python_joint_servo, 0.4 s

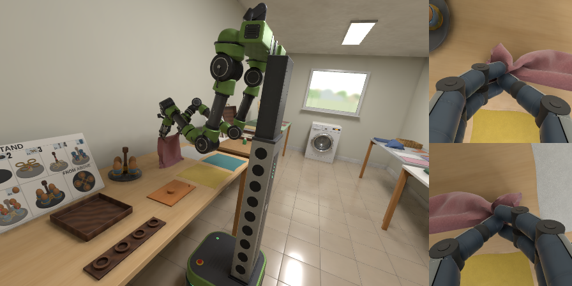R joints -10 5 117 36 -93 110, 532 -84 1042, 30 1 -95, -7 -100 -3, 0, tips 0 -6 145, 12 2 147, -12 3 147. L joints -7 4 118 37 -94 108, 530 104 1042, 31 0 -95, 9 -100 2, 0, tips 0 5 145, 12 -3 147, -12 -3 147. Torso joints 728. Base. Camera -323 1123 1381, 41 -87 -26, -89 -45 11
right.servo_j([-0.173, 0.095, 2.047, 0.629, -1.629, 1.914])
right.gripper.move(0.000)
right.move_thumb(0.000, -0.006, 0.145)
right.move_index(0.012, 0.002, 0.147)
right.move_middle(-0.012, 0.003, 0.147)
left.servo_j([-0.128, 0.078, 2.067, 0.637, -1.643, 1.893])
left.gripper.move(0.000)
left.move_thumb(0.000, 0.005, 0.145)
left.move_index(0.012, -0.003, 0.147)
left.move_middle(-0.012, -0.003, 0.147)
torso.move(0.728)
base.move(0.000, 0.000, 0.000)

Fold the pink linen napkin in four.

right.servo_j([-0.197, 0.030, 2.237, 0.602, -1.651, 1.942])
right.move_thumb(0.000, 0.018, 0.131)
right.move_index(0.012, -0.017, 0.136)
right.move_middle(-0.012, -0.017, 0.136)
left.servo_j([-0.148, 0.016, 2.254, 0.617, -1.671, 1.922])
left.move_thumb(0.000, -0.019, 0.130)
left.move_index(0.012, 0.018, 0.135)
left.move_middle(-0.012, 0.017, 0.135)
